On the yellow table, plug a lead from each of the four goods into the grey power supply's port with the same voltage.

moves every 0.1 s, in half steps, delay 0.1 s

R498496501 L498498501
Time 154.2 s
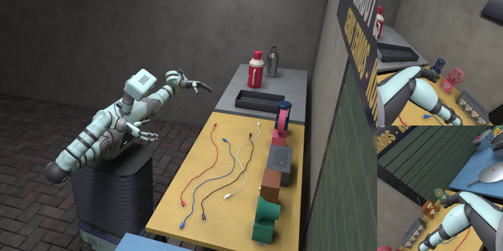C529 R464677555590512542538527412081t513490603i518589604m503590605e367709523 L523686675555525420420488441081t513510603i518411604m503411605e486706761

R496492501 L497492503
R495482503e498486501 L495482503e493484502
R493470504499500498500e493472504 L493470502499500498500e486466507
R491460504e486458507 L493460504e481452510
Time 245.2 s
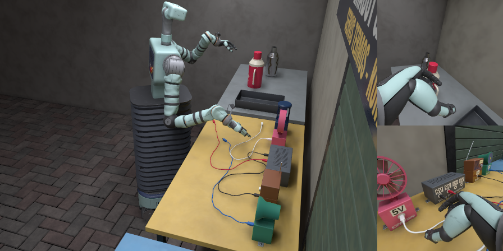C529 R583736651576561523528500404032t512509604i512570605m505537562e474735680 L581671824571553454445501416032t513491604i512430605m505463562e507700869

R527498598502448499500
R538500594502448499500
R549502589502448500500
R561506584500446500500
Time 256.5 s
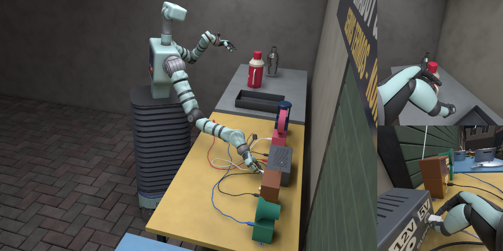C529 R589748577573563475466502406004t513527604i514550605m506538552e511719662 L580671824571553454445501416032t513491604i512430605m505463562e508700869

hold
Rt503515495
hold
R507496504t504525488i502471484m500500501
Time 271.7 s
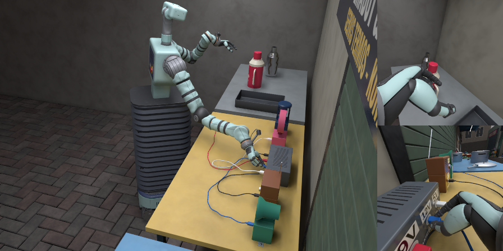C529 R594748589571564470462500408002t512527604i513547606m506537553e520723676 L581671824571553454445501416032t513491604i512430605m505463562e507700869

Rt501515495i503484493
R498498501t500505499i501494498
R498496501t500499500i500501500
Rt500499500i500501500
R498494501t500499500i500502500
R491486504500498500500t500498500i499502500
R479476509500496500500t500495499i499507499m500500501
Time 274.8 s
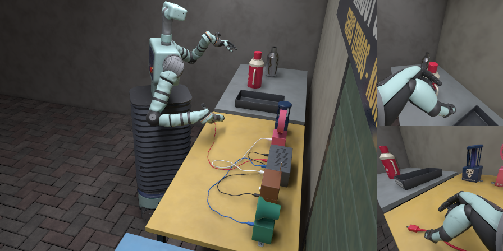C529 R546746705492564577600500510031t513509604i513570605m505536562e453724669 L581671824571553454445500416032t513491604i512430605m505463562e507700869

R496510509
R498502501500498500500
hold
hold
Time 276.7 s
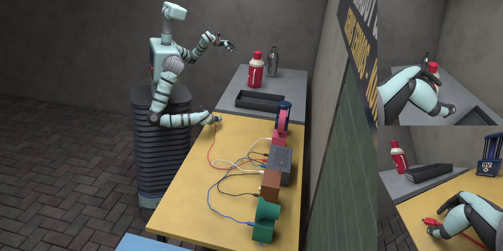C529 R543754716489563577599500515018t513517604i513560606m505536562e453728676 L581671824571553454445501416032t513491604i512430605m505463562e507700869

R498508510t500504500i500494500
R497506505t500504500i500494500
Rt500505500i501494500
Rt500505500i501494500
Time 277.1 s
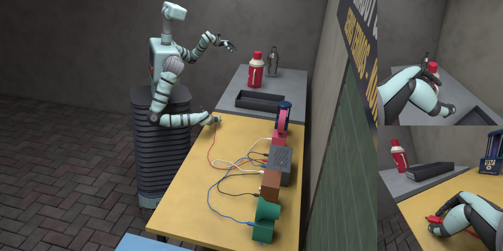C529 R543756718488563577599500515010t513522605i513552606m505536562e452728679 L581671824571553454445500416032t513491604i512430605m505463562e507700869

Rt500505500i501494500
Rt499505500i500494500
Rt500503499i500495498
Rt501510497i502488495m500500498
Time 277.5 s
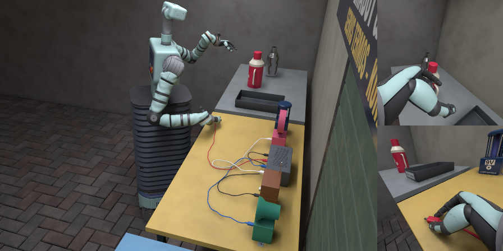C529 R543756718489563577599500515004t513526605i513548607m505536562e452728679 L581671824571553454445500416032t513491604i512430605m505463562e507700869

Rt502517494i504483492m501500497
Rt502520493i503482492
Rt502521493i504482492m500500497
R500488500500504500500
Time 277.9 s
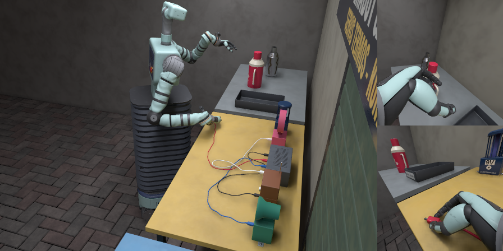C529 R543756718488563576599500515002t513526605i514546605m506537559e452728679 L581671824571553454445500416032t513491604i512430605m505463562e507700869

R500476500498510500500t502520493m500500497
R509464496498522500500
R525456492500536500500e487502517
R538456487500544500500m500500498e495504513
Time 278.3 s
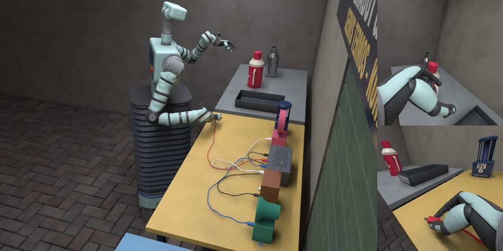C529 R545750718498564577600501502002t513527605i513547605m505537556e450728681 L581671824571553454445501416032t513491604i512430605m505463562e507700869

R551460486500550500500e507510520
R558464484500552498500e517518537
R560468482500554498500m500501498e528524553
R564474485498554500500e539528564
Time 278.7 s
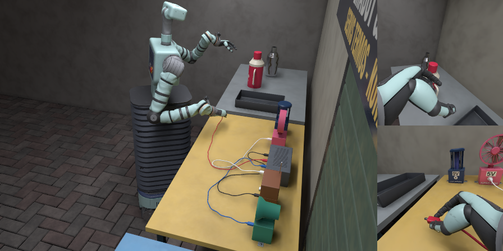C529 R558742714527564572594501465002t513527605i513547605m505537555e452730685 L581671824571553454445500416032t513491604i512430605m505463562e507700869

R564478485498554500500e547528574
R564482483500554500500e554526578
R566488484498554500500e563520576
R568494484498556500500e568514573
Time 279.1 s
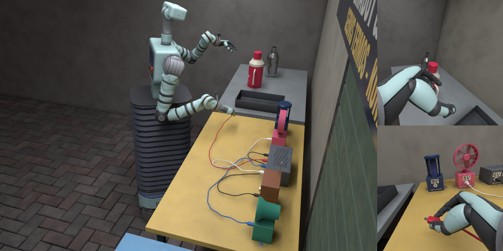C529 R574738710553564556572501430003t512527605i513547605m506538553e462736700 L581671824571553454445500416032t513491604i512430605m505463562e507700869

R567498486500556500500e572508566
R567502486498554500500e579504555
R567506486498554501500e584500544
R569512487500554502500e590494535
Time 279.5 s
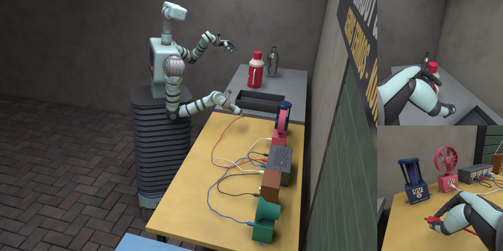C529 R590739706571564529538501407003t512527605i513547605m506538553e478738713 L581671824571553454445500416032t513491604i512430605m505463562e507700869

R572514485498554500500e596488527
R572518483498554500500e605482519
R572520483500554502500e610474514
R566520484500548502500e608468507
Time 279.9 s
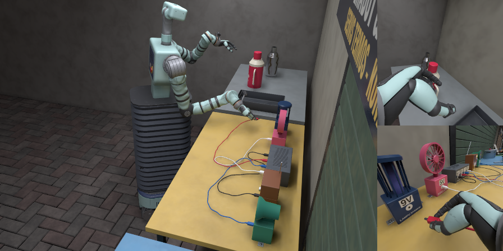C529 R606743701577564498497500400003t512527605i513547605m506538553e498736719 L581671824571553454445500416032t513491604i512430605m505463562e507700869

R557520488498540501500e595464500
R540516488500530500500e575468497
R523508491500520500500e549476496
R512502495500510500500
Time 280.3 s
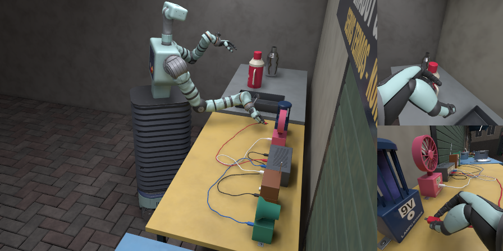C529 R618747698573564477470500405003t512527605i513547605m506538553e518729719 L581671824571553454445500416032t513491604i512430605m505463562e507700869

hold
R498498500
hold
hold
R505498497502502500500
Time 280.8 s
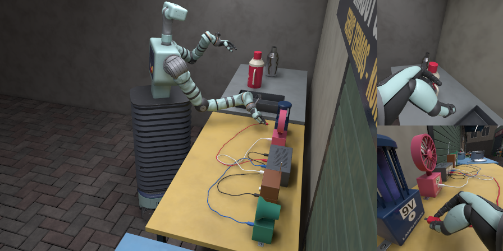C529 R619748698572564475467500406003t512527605i513547605m506538553e522728719 L581671824571553454445500416032t513491604i512430605m505463562e507700869

R516498496
R522498493500504502500
R525498492500504502500
R522498493502502500500
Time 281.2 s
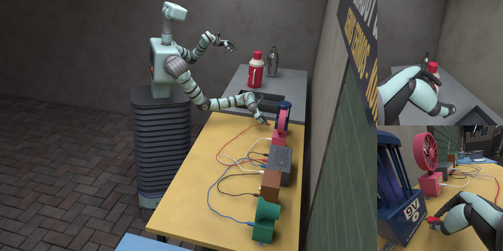C529 R622748697571565473465500406003t512527605i513547605m506538553e526725719 L581671824571553454445500416032t513491604i512430605m505463562e507700869

R516496494
R510496494
R507496496
R507496496
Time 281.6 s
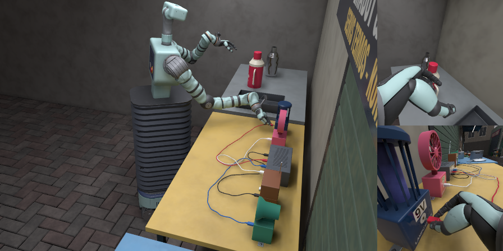C529 R626748695571565473464500407003t512527605i513547605m506538553e530722719 L581671824571553454445500416032t513491604i512430605m505463562e507700869

R505496495
R507498498t505520493
R509498498
hold
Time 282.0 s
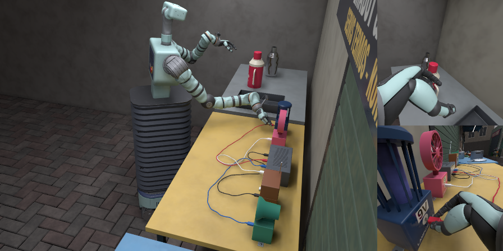C529 R627748695571565473464500407002t511527604i513547606m506538553e532721718 L580671824571553454445500416032t513491604i512430605m505463562e507700869

R507500498
hold
hold
hold
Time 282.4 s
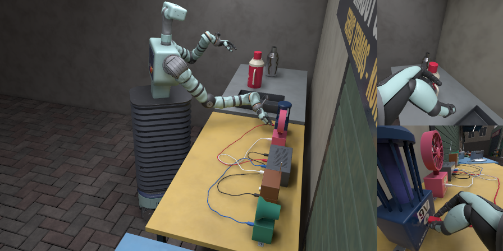C529 R628748695571565473464500407002t512527604i513547606m506538553e532721718 L580671824571553454445500416032t513491604i512430605m505463562e507700869

hold
R505500497t505523490i504478489
R509500496t507532483i507469481
R514500495t507533482i507467480
R516500496i507466479
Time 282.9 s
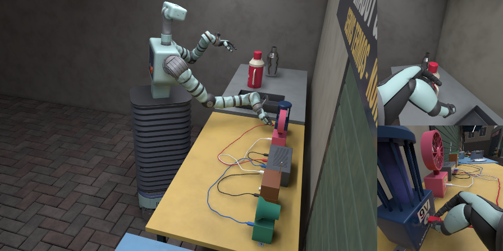C529 R628748695571565473464500407001t512529604i514547606m506538553e533720718 L580671824571553454445500416032t513491604i512430605m505463562e507700869

R517502498
R517502498
R517502498t506530483i508465477
hold
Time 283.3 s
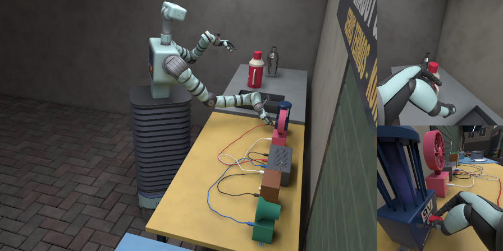C529 R630748695571565473464500407000t511530603i513549606m506538553e535718718 L580671824571553454445501416032t513491604i512430605m505463562e507700869

hold
hold
R505502495t506527486i507466479m500500499
R497500495t506524489i507469483
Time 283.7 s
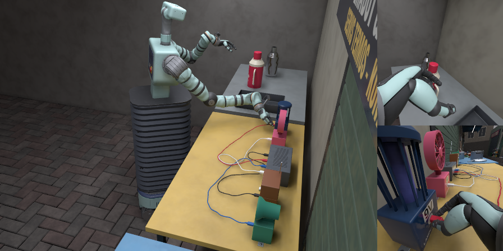C529 R630748695570565473464500407000t510531603i513549606m506538553e535718718 L580671824571553454445501416032t513491604i512430605m505463562e507700869

R493498496t505522491i506472486
R491498496t504521491i505474487
Rt503520492i505476489
R494498499i504478490
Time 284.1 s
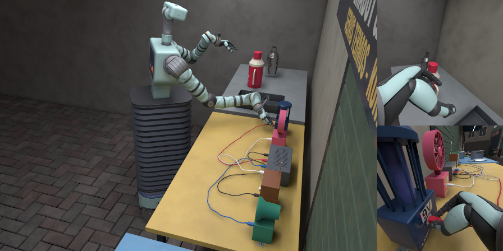C529 R629748695571565473464500407002t512528604i513548606m506538552e533720718 L581671824571553454445500416032t513491604i512430605m505463562e507700869

Rt502520492i504479490
Rt502519493i504480491
Rt501515495i502484494
R494496499t500505499i501495499
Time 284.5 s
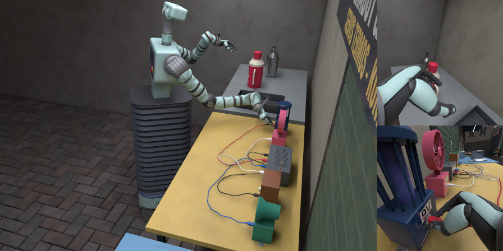C529 R629748695571565473464500407002t512528604i513547606m506538552e533720718 L581671824571553454445500416032t513491604i512430605m505463562e507700869

Rt500500499i500501500
R496494499t500499500i500501500
R496492499t500499500i500502500
R489488501t500499500i500502500
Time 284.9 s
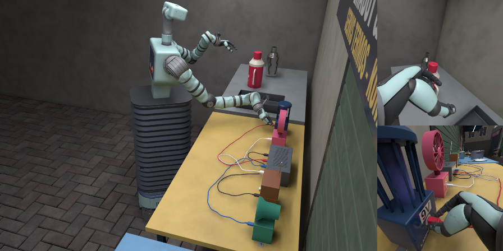C529 R629748695571565473464500407006t512525604i513549606m506538552e533720718 L581671824571553454445500416032t513491604i512430605m505463562e507700869

R483482504500498500500t501496499i500507499m500500502
R467464508500494500500t501489499i500512499m500498503
R449448514500490500500t501486500i500516499m500500504e454532494
R433440518500484500500t500487501i499514500m500499506e441540481
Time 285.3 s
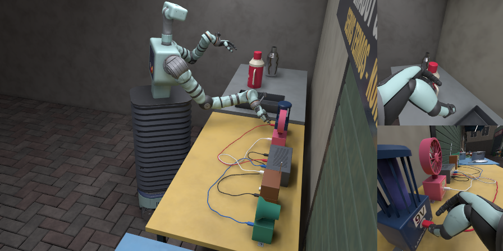C529 R623742696572565476468500405017t512518604i513558605m506537555e528723720 L581671824571553454445500416032t513491604i512430605m505463562e507700869

R422440521498478500500t500493501m500500505e435542473
R415444524498474500500m500500505e430538476
R417450524500474500500e432530485
R431460521500476500500e446520484
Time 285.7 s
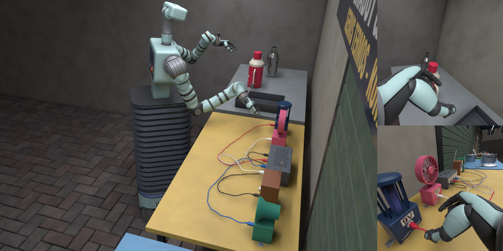C529 R606730702575565488485500401032t512509605i512569605m506537561e513733715 L581671824571553454445500416032t513491604i512430605m505463562e507700869

R446468517500480500500e463514474
R462478511500486500500e479508478
R478486505500492500500e488504491
R489492501e497502497
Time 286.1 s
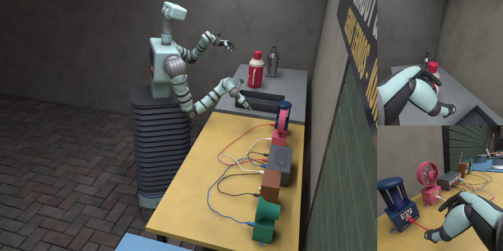C529 R595724705576565498498500400032t512509605i512569605m506537562e504736710 L581671824571553454445500416032t513491604i512430605m505463562e507700869

R496496501
hold
hold
hold
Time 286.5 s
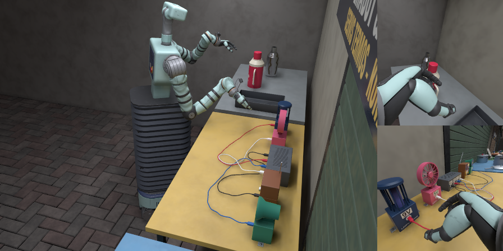C529 R595724706576565499498500400032t512509605i512569605m506537562e503737710 L581671824571553454445500416032t513491604i512430605m505463562e507700869

hold
hold
hold
hold
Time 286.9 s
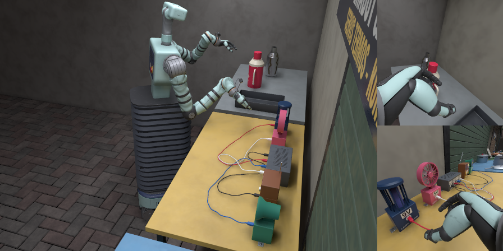C529 R595724706576565499498500400032t512509605i512569605m506537562e503737710 L581671824571553454445500416032t513491604i512430605m505463562e507700869

done
